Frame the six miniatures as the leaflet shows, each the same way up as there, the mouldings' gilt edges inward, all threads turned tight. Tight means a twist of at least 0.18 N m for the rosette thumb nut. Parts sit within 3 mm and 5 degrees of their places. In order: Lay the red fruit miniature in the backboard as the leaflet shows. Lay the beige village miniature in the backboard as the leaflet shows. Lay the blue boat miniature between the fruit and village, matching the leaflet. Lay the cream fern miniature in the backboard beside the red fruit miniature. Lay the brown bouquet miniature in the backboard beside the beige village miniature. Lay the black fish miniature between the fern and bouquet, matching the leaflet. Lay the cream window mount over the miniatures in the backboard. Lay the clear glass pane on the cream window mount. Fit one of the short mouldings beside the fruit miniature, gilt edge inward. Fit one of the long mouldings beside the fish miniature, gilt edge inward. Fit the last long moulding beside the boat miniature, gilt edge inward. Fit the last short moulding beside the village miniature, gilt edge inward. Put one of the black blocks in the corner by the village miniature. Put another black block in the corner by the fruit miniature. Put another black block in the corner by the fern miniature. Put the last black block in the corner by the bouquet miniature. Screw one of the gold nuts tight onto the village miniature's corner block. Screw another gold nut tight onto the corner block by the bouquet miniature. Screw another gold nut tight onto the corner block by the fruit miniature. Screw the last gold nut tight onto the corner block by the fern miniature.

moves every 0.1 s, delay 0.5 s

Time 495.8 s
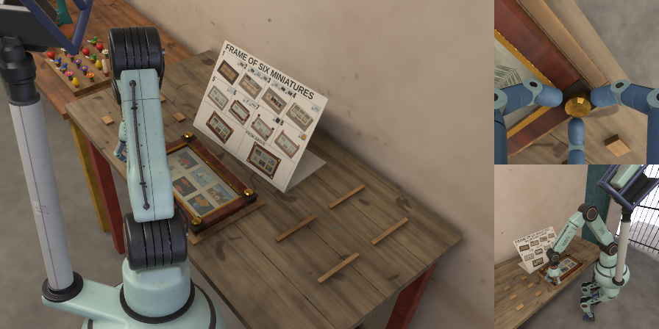C544 R426759523500600500410500544032t500476633i521512633m479512632e447635466

R500500500500445500500
R500500500501445500500
R500501500501447500500
R500501500500454500500
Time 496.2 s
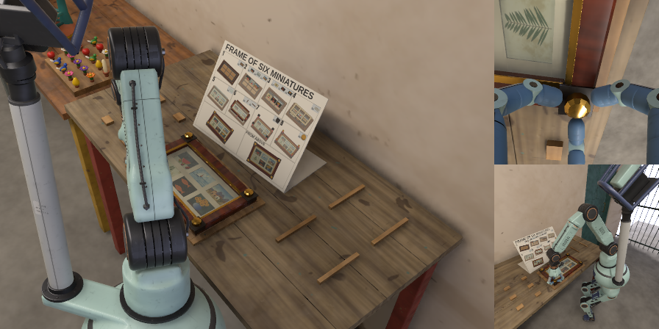C544 R426760523500600501407500464032t500476633i521512633m479512632e447635466

R500501500500463500500
R500501500501479500500
hold
R500500500500499500500
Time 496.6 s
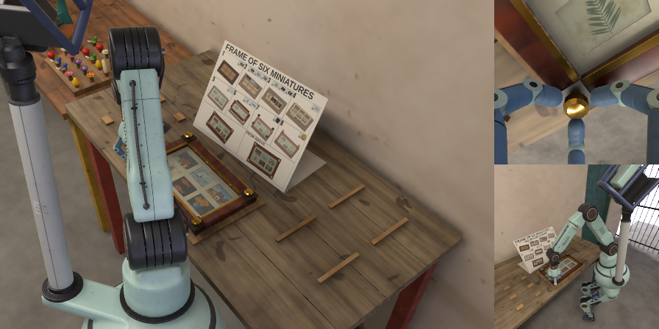C544 R426760523500600500465500406032t500476633i521512633m479512632e447635466

hold
hold
Rt500505500i495498500m504498500
hold
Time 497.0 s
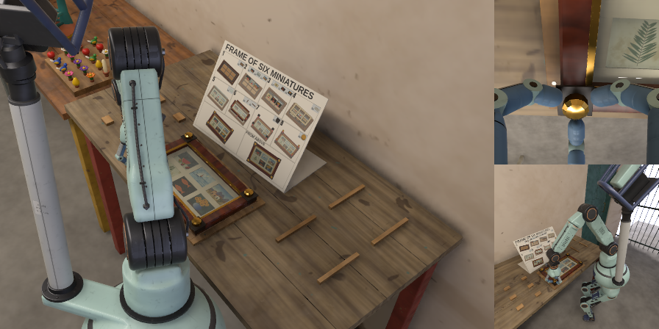C544 R426760523500600500518500402032t500476633i521512633m479512632e447635466

Rt500505500i495497500m504498500
Rt500501500i495497500m504498500
Rt500498500i496497500m501500500
Rt500500499i498499499m502499499
Rt500503498i496498497m504497497
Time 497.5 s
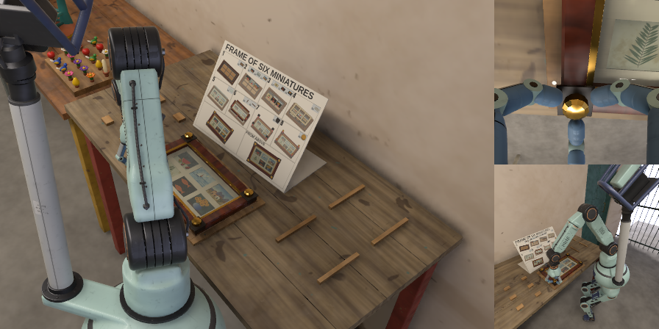C544 R426760523500600500519500402031t500477633i520512633m480512632e447635466

Rt500504498i495497496m506497497
R500500500500502500500m505497497
R500499500500513500500
R500499500500526500500
R500499500500539500500i495498497
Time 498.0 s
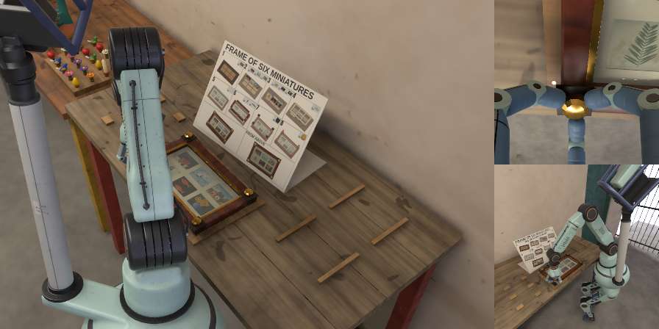C544 R426760523500600500519500402023t500479633i515509633m482510633e447635466

R500499500499550500500i495499497
R500499501499554500500t500503498m505497496
R500499501500555500500t500504498i494498496m506496496
R500499500500555500500i493497496m507496496
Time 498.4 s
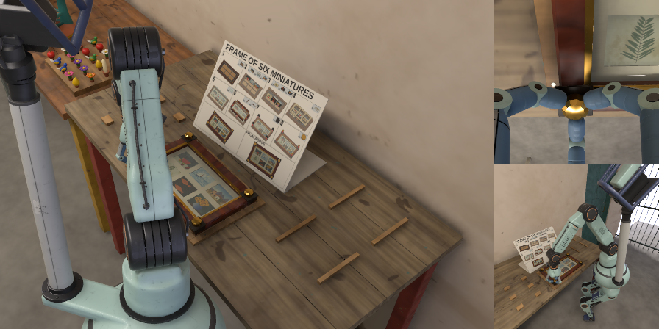C544 R426760523500600500506500400021t500480632i515508633m483510632e447635466

R500499500499556500500
R500499500499555500500
R501499500500554500500
R501499500500555500500
